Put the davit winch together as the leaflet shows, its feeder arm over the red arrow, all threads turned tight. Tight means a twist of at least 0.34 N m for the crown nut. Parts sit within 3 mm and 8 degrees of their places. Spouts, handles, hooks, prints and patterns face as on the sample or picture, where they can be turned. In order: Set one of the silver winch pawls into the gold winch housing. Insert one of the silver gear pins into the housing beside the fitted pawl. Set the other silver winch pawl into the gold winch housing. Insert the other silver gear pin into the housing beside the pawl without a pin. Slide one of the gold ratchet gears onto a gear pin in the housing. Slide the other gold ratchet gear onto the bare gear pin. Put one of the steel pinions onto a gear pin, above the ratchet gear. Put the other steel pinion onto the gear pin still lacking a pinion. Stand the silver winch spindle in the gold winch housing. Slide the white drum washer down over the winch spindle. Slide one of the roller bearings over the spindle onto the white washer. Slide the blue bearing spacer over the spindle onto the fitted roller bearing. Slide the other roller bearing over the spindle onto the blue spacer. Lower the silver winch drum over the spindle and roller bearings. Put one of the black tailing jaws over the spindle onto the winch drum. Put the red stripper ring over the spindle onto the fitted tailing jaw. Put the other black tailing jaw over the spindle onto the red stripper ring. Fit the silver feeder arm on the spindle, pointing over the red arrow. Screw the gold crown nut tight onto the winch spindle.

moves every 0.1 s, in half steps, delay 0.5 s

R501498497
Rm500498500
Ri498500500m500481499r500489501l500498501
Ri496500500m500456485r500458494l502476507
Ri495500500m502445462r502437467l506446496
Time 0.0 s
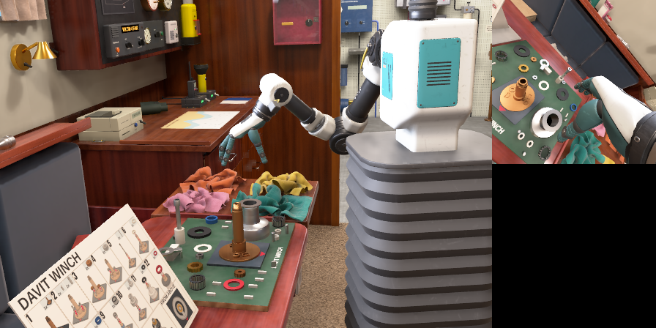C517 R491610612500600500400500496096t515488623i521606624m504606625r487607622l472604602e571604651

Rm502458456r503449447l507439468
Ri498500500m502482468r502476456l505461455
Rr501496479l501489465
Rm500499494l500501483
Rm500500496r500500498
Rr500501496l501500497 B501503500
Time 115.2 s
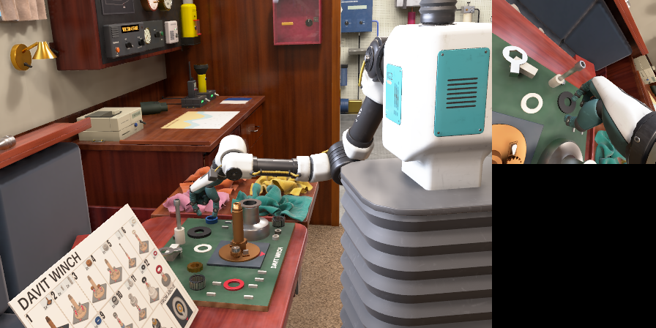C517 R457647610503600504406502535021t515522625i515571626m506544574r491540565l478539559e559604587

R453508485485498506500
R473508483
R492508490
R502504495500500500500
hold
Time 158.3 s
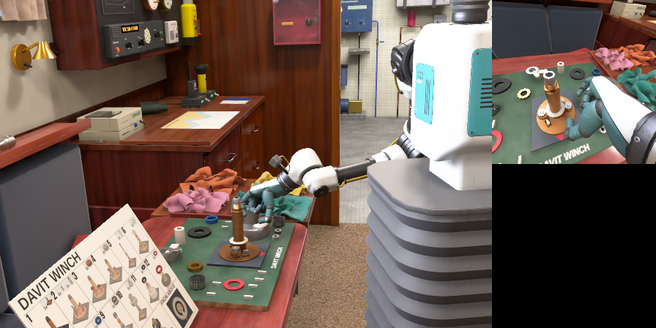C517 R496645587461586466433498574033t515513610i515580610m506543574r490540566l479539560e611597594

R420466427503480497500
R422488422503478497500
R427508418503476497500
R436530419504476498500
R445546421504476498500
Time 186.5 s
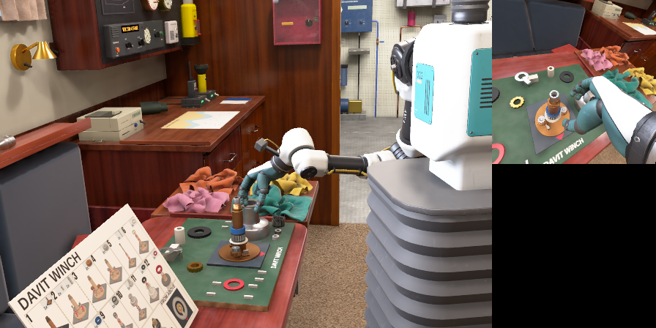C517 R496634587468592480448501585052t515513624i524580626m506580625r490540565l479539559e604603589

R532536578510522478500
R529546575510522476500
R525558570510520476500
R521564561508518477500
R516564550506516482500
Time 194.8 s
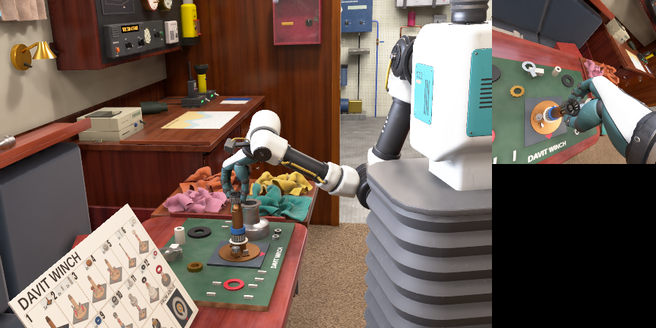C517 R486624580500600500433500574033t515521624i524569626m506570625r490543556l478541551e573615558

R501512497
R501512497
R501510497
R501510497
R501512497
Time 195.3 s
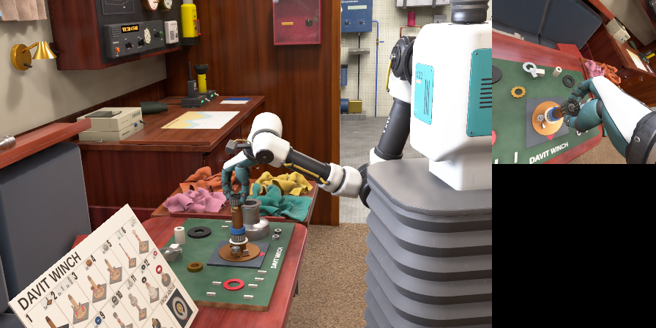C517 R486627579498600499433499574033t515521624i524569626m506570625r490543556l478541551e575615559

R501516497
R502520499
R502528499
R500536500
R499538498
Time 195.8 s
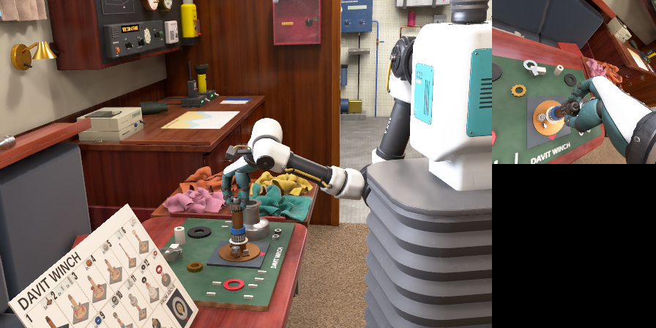C517 R486631579498600499433499574033t515521624i524569626m506570625r490543556l478541551e576615558

R501536497
R501526497
R501514497
R501504497
hold
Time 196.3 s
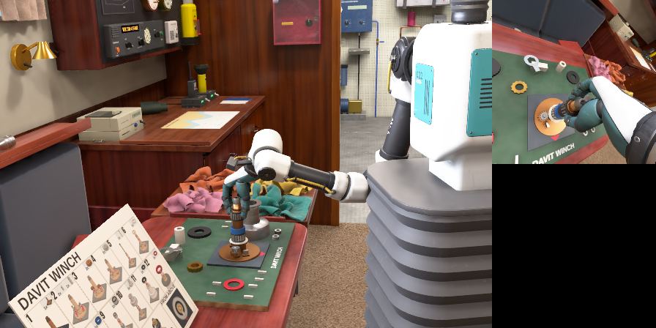C517 R486638579498600499433499574033t515521624i524569626m506570625r490543556l478541551e579616557

hold
R499498498500498500500t500509499i500494499m500496499
R499498498500496500500t500499500i500499500m500499500
Rt500498500i500502500m500502500
Rt500497500i499505500m500504500
Rt500491500i499514500m500511500r500499502l500499501
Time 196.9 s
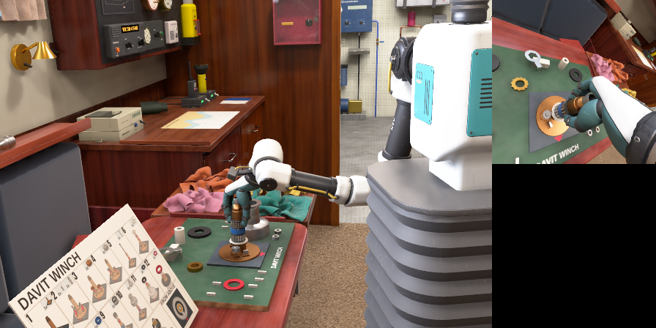C517 R486643579498600499433499574033t515521624i524569626m506570625r490543556l478541551e581616557

Rt501479500i500523499m500522500r500496504l501497503
R501488497500502500500t501479500i500522499m500522500r500499505l501498505
R502480499t500486499r500499503
R502470499501502502500r500501504
R503466501t500499500l500501503
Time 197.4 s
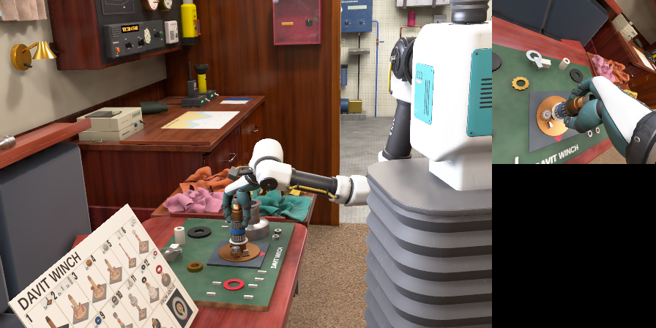C517 R486643579498600499432499573044t515517625i523575626m506575625r490543556l478541551e581616557

R505466513r500501503
R508468529r500500502l500500502
R514472555501500497500l500500501
R518474575r500499501l500500501
R523484590501500497500r500499501l501500501
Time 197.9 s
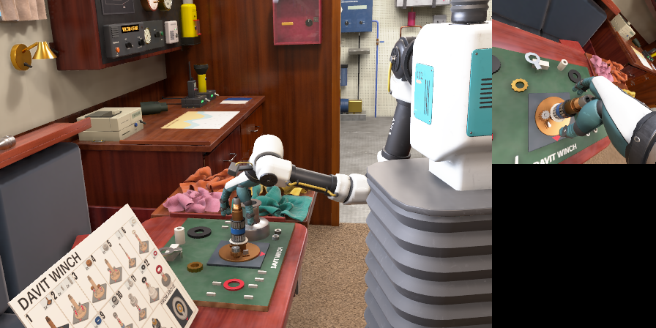C517 R486638579497600499433499574086t515496624i523597625m506597625r490541563l478539556e580616558

R524492598501502497500
R522504595r500499501
R518512586501500497500
R516520565
R511522543
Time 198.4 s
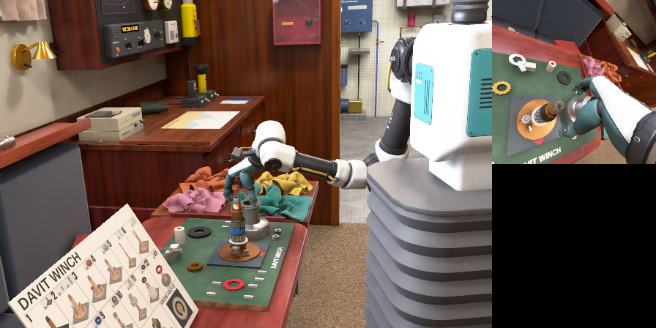C517 R489632594498600500432499574085t515497625i523597625m506597625r490541565l478540559e584609580

R505520522
R501514508
R500508500
hold
hold
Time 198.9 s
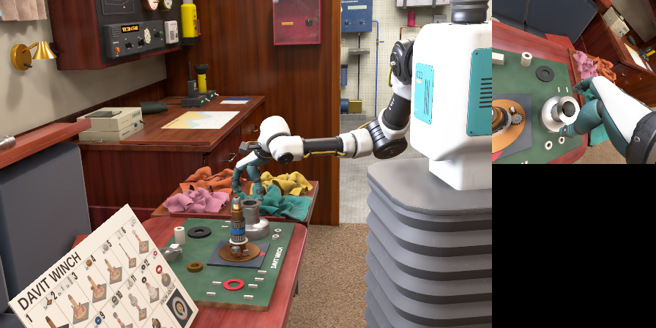C517 R494636614500600500433500574085t515497625i523597625m506597625r490540566l479540559e592593602

hold
hold
hold
hold
R499504498
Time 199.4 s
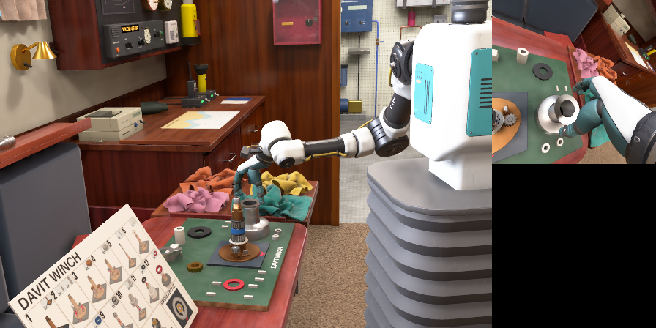C517 R494639615500600500433500574085t515497625i523597625m506597625r490540566l479540559e592593602

R499514498
R499528498
R499536498
R499532498500502500500
R499522498
R499510498
R499502498500500500500
hold
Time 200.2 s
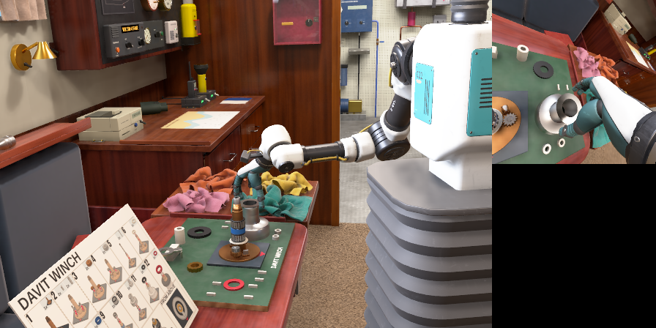C517 R494644615500600500433500574085t515497625i523597625m506597625r490540566l479540559e592597598

hold
hold
Rt500511500i500488500m500488500
hold
Rt500510500i500488500m500488500
Rt500510500i500488500m500488500
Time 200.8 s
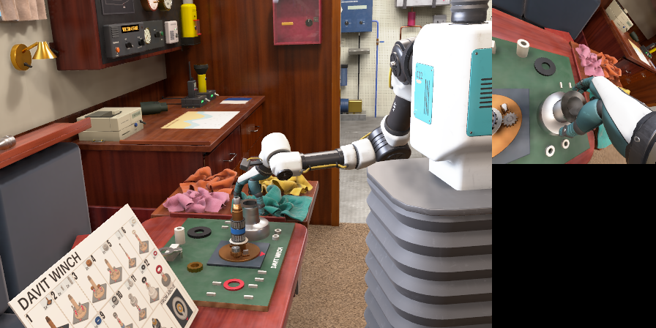C517 R494647615500600500433500574085t515497625i523597625m506597625r490540566l479540559e592599595

Rt500510500i500488500m500489500
Rt500509500i500495500m500495500
Rt500499500i500499500
Rt501516498i499493499m500492498r500500499l500500499
Rt502533493i499484497m500484495r500500497l500500497
Rt503544487i498478495m500479492
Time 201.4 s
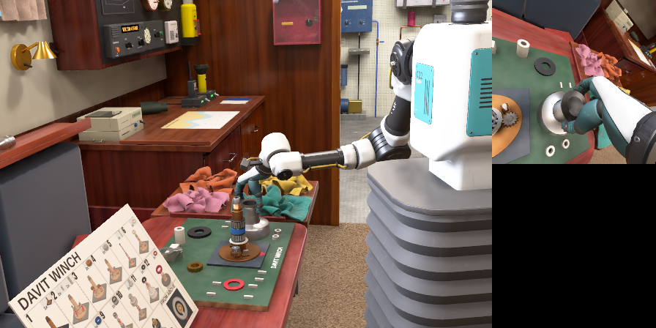C517 R494647615500600500433500574052t515511625i524579626m506578626r490540566l479540559e592599595

Rt503540488m500479492r500500497
Rt503540488i498476495m499476492r500500497l501501498
Rl501501498
Rr500500497l500501498
hold
Rt503539488i497477495r500501497l500500498
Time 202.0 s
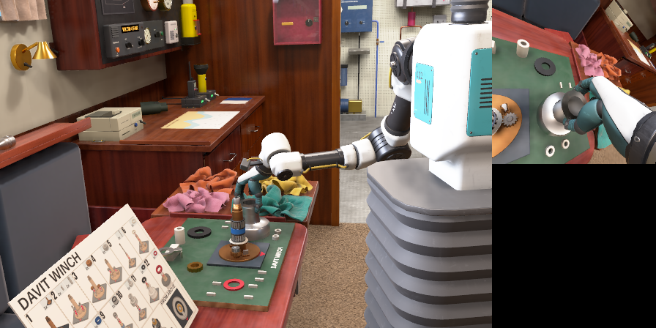C517 R494647615500600500433500574046t516516624i524577625m506577625r490540562l479540556e592599595

R500490500
R500482500t503540487r500501498l500501498
R494476502500498500500
R486470504500496500500t503540488m500476491r499501499l500501498
R474458500500492500500
R463438494500488500500
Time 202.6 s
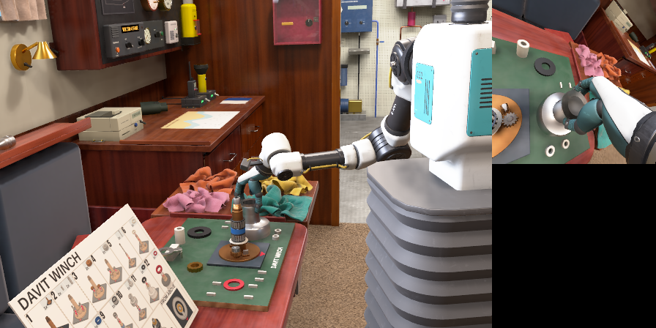C517 R494647615500600500433500574046t516516624i524577625m506577625r490541558l479541553e592599596

R456420484501482502500r500501499
R453412476501478502500
R455408469501474502500
R459408463501472502500
R465410454503472501500
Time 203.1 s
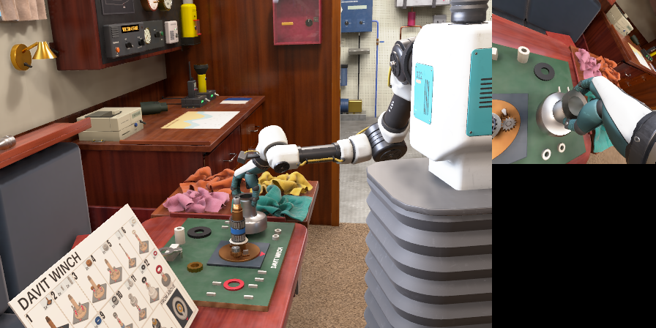C517 R490640616500600500430500571046t516516624i524577625m506577625r490542557l478542551e588596599

R473412446501472502500
R483416433501472502500
R495422426501474502500
R513436417500478500500
R528452412500482500500
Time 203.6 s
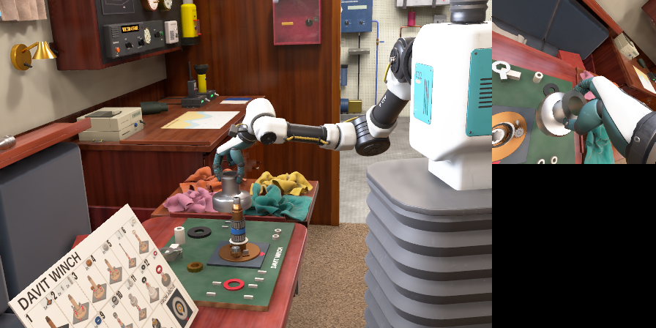C517 R479618608499600501416499554045t516516624i524577625m506576625r490542556l478542551e578592601

R538472419500486500500
R541488431500490500500
R533500454500494500500
R523508471
R509520485
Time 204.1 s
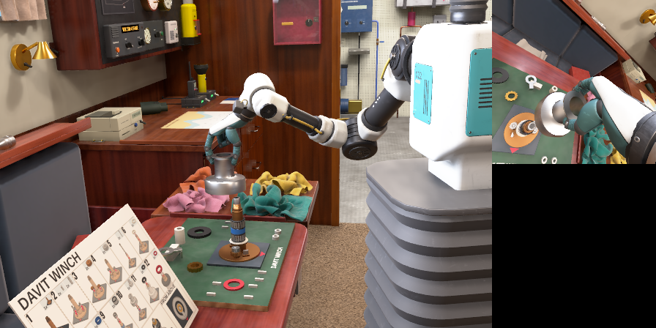C517 R480602588498600501406497534045t516516624i525576625m506576625r490542556l478542551e571595596

R503534492
R500542496
R501542497
R501540497
R501538497
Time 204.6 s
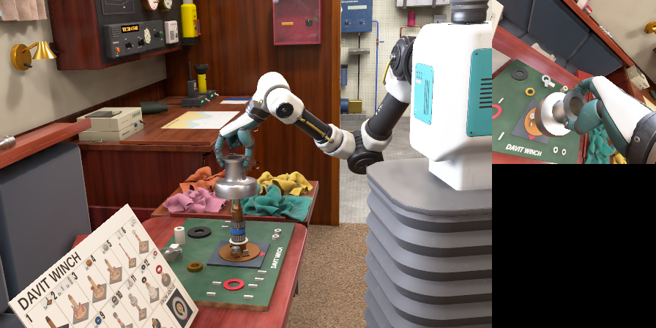C517 R486605580497600501405497531045t516516624i525576625m506576625r490542556l478542551e574602588

R500532496
R501522497
R501510497
hold
hold
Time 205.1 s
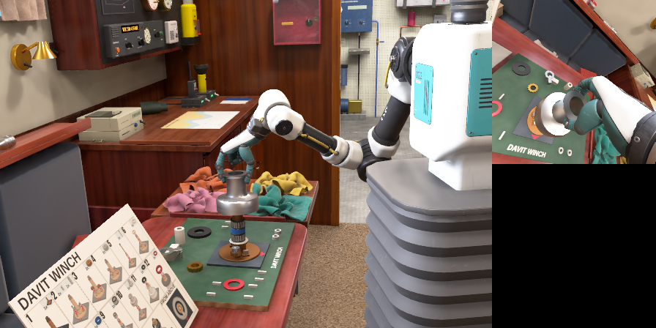C517 R486615580498600501405497531045t516516624i525576625m506576625r490542556l478542551e579606584

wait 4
R500494496503500501500
R500494494507500501500
R501496491512500502500
R500496489512500502500
R501498491509500501500
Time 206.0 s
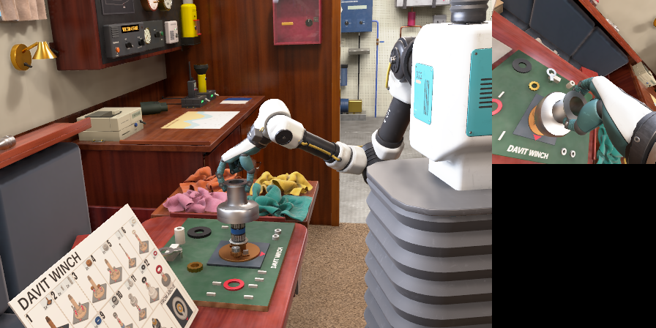C517 R486619580498600501405497531045t516516624i525576625m506576625r490542556l478542551e581607582

R500498496
R501502497
R502508499
R501520497
R501530497
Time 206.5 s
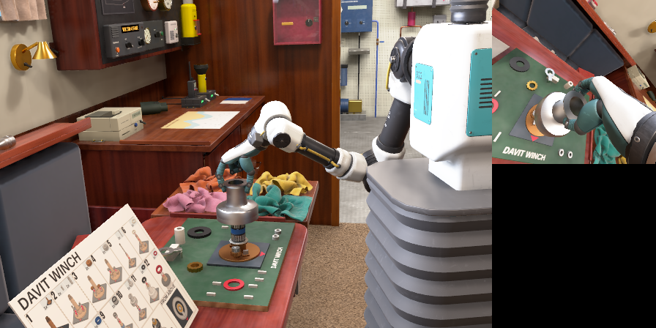C517 R485619579496600508405494531045t516516624i524576625m506576625r490542556l478542551e580611573

R501530497
R501522497
R501516497
R501512497
R501512497
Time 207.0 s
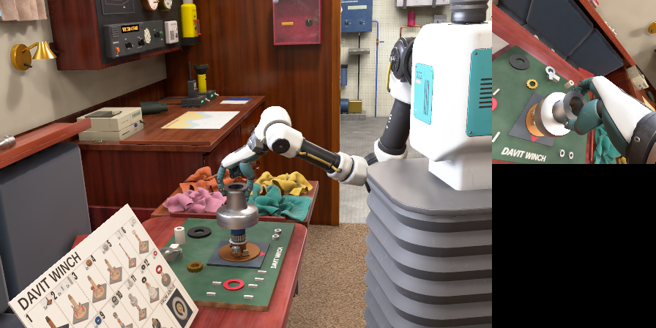C517 R485625579497600509405494531045t516516624i525576625m506576625r490542556l478542551e582612572

R501514497
R501520497
R501526497m500475490r500501500
R501534497
R501538497
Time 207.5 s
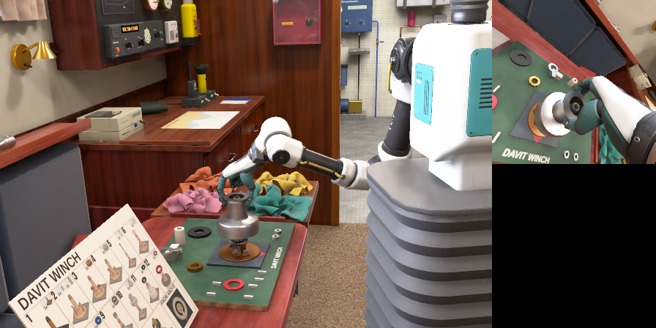C517 R485630579497600509405494531045t516516624i525576625m506576625r490542556l478542551e584613570

R501534497
R501528497
R501520497
R501510497
R501502497
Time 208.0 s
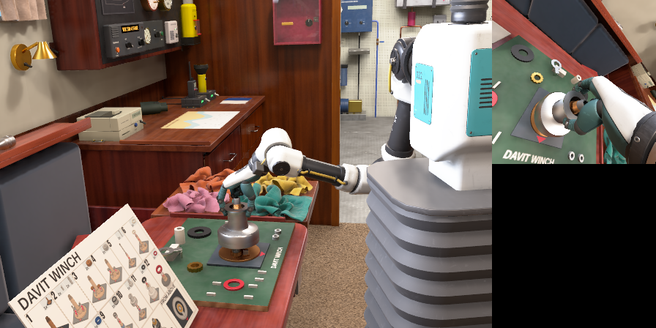C517 R485639579497600509405494531045t516516624i525576625m507576625r490543556l478542551e587614567

hold
hold
R502498499500498500500t501521496i498488498m500487496
R502498499500496500500t500499500i500499500m500499500
Rt500498500i500502500m500502500
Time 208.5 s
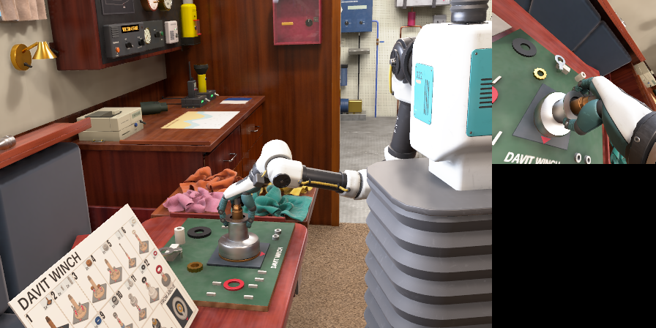C517 R485644579497600509405494531045t516516624i525576625m507576625r490543556l478542551e588615566

Rt500497500i500504500m500504500
Rt500492500i499510500m500511500r500499502l500499501
Rt500480500i499522500m500520500r500500504l501498505
Rt499483500i499518500m500516499r500499504l500499504
Rt499491500i499509500m500509499r500498506l501498504
Rt499500500r500498505l500499504
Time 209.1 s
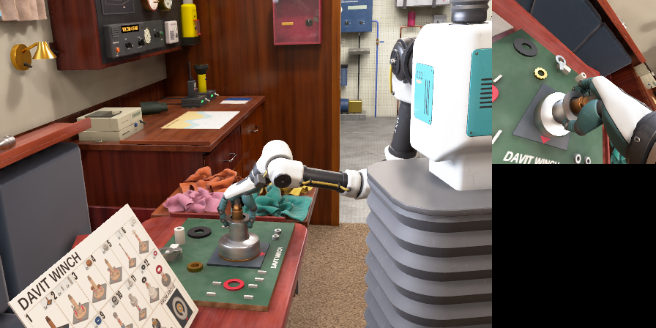C517 R486644579496600509404494529050t516513624i525578625m507578626r490543556l478542551e589615567

Rr500499504l501499504
Rl500500503
R499494498r500500502
R499486498
R498476496500502500500
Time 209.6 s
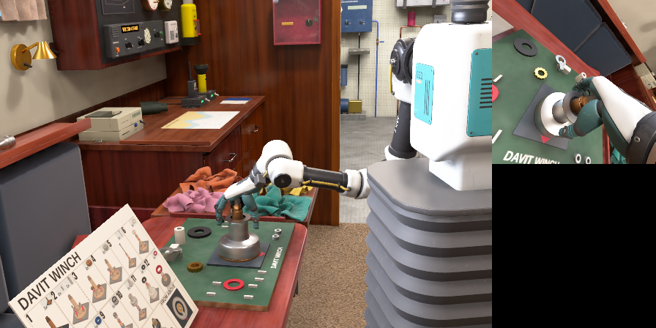C517 R486644579496600509404494529087t515495624i524598625m507597625r490541562l479539556e589615567

R500462496
R501454497
R500458504
R498472516
R489484537
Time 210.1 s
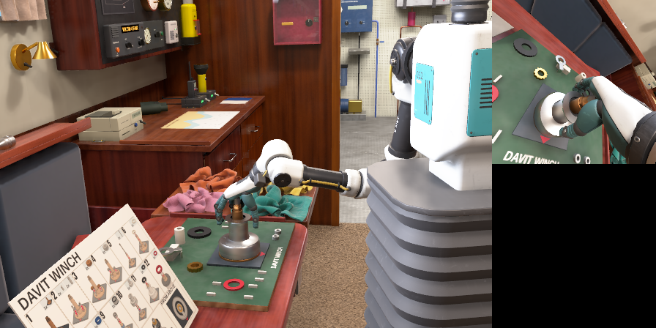C517 R485643579496600509404494529086t515496624i524597625m507597625r490540566l478539559e588615567

R478494557499498498500
R458510570497494499500
R438526574496492500500
R425542570495490498500
R423550565495488498500
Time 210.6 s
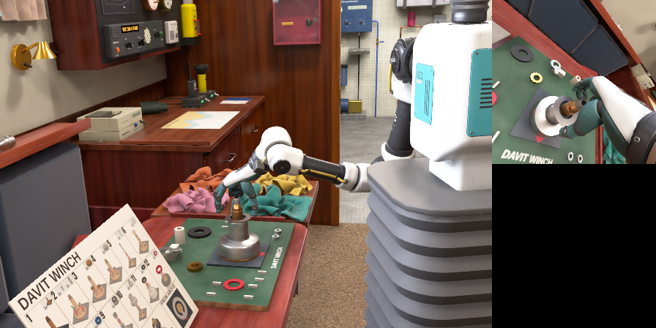C517 R485635581496600509405494530086t515496624i524597625m507597625r490540566l478539559e586612574

R423558560495488498500
R429560558495488498500
R439558556496490500500
R451554555496490500500
R466546549
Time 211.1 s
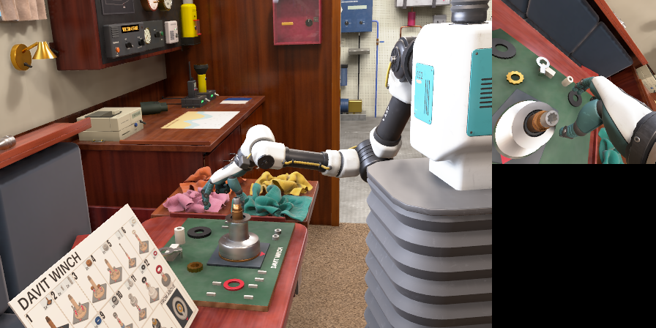C517 R470642600499600504403498523086t515496624i524597625m507597625r490540566l478539559e574605584

R478536542500496500500
R489526526
R496516512501498502500
R501508502
hold
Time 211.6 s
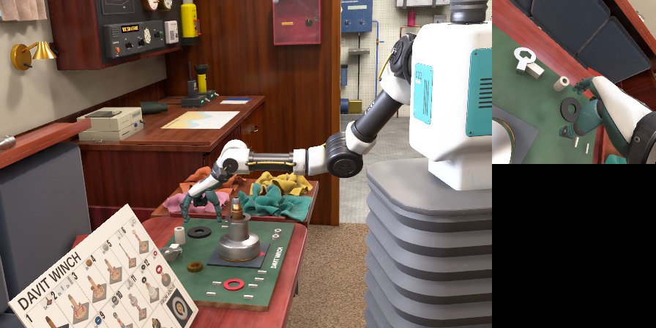C517 R456656613500600500401500515086t515496624i524597625m507597625r490540566l478539559e553597581

hold
R503496497
hold
hold
hold
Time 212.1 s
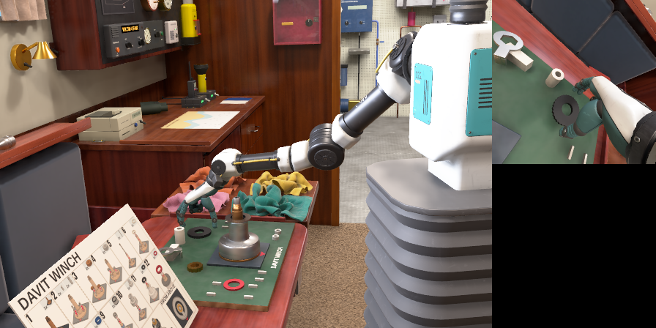C517 R454662619500600500401500513086t515496624i524597625m507597625r490540566l478539559e547594580

hold
R506494498
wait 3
R501496497
hold
hold
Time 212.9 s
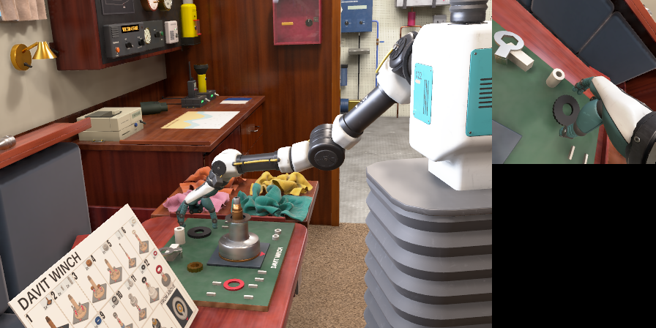C517 R454662618500600500401500514086t515496624i524597625m507597625r490540566l478539559e548594580

hold
R502504499
R502512499
R502518499
R504518498502500499500
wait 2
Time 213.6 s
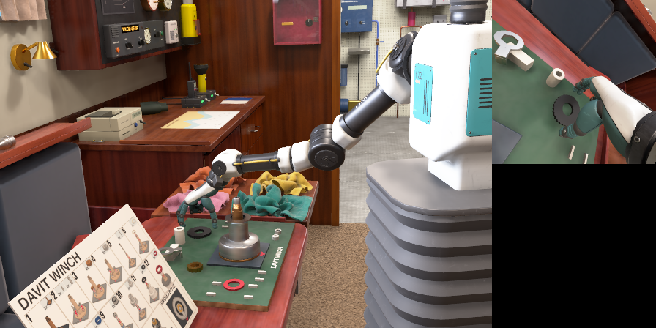C517 R454662619500600500401500513086t515496624i524597625m507597625r490540566l478539559e547594580

hold
R504498498t500513500i500488500m499487500
hold
Ri500489500
Rt501506500i500499500m500499500r500500499
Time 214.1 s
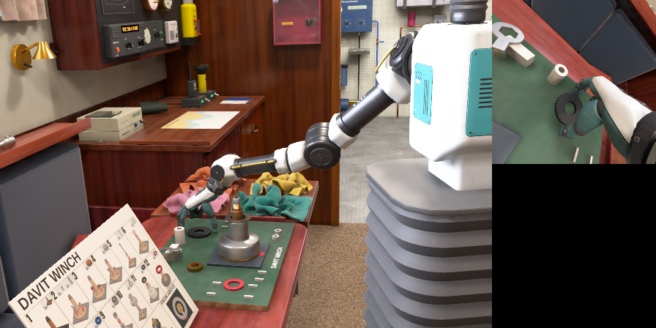C517 R454666619500600500401500513086t515496624i524597625m507597625r490540566l478539559e544593579

Rt501514500i500495500m500496500r500500497l501501498
Rt501523499i499491501m500492500
Ri499490500m500491499r500500497l501500497
Rt501523498i499487500m500488499r500500497l500500498
R503500497m500487499l500500498
Rm500488499r500500497l500500498
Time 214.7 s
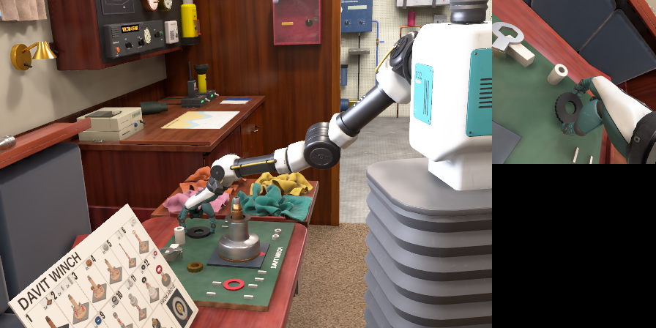C517 R454666619500600500401500513068t515505624i524588625m506588625r490540566l478539559e544592579

hold
R503498497r500500497l500501498
R503490497
R505480496r500501498l500501498
R511462495500496500500
R520448490500490500500
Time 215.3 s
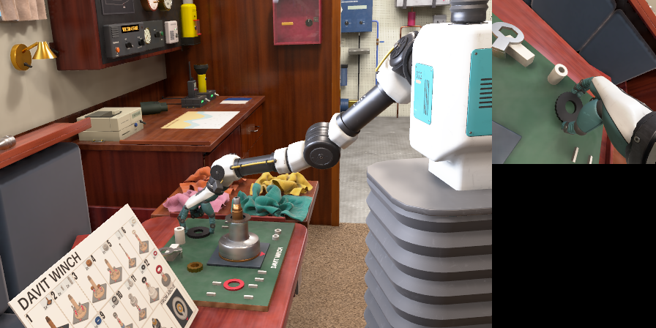C517 R454666619500600500401500513066t515507625i524588626m506588625r490540560l479540554e544592579

R529434481500482500500r499501499l500501499
R535426475500474500500
R535424470500468500500
R534426468498464501500r500501499l500500499
R533432465497462499500
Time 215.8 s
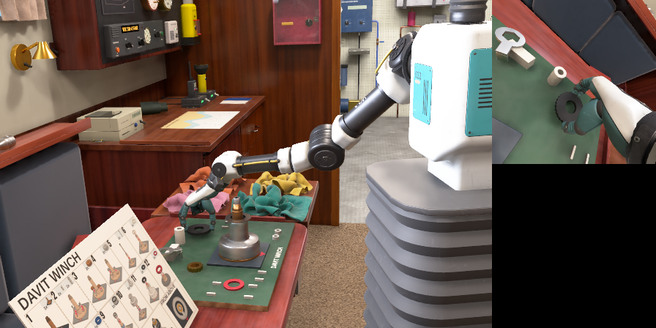C517 R455660618500600500401500511066t515507625i524588626m506588625r490541557l478541552e550595582

R533436465499460498500
R532440463500460500500
R531442461498460501500
R532444458498462501500
R532446456497462499500
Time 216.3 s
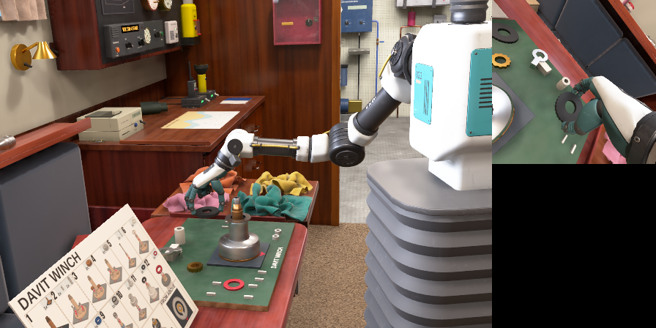C517 R464642610500600501402500480066t515507625i524588626m506588625r490542556l478542551e564594593

R533448454497462499500
R536448450498460501500
R538450445500462500500
R540452440500464500500
R540460436500468500500
